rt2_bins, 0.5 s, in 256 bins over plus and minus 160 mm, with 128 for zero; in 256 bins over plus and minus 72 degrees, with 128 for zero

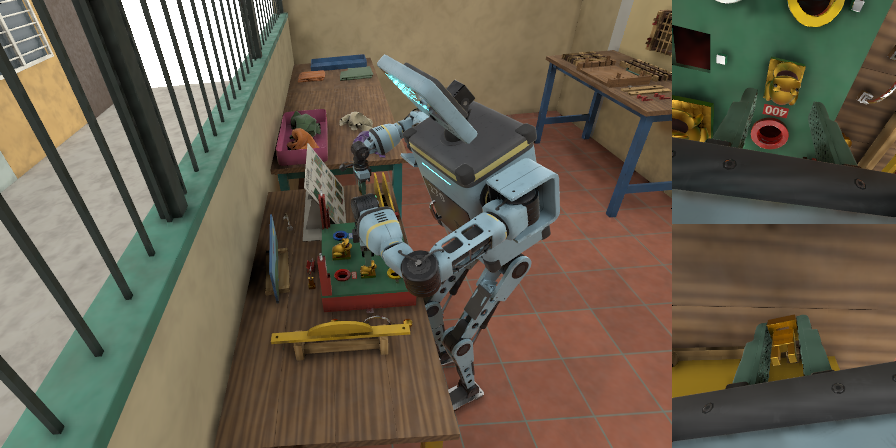R 167 -578 58, 0 0 -100, -9 -100 0, 26. L 391 -18 158, 0 1 -100, 33 95 1, 51. Base. Camera 800 962 1065, -24 -78 -58, -93 36 -8

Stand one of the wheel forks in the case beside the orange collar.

0 128 128 139 128 128 128 254 128 128 128 128 128 128 136 128 128 128
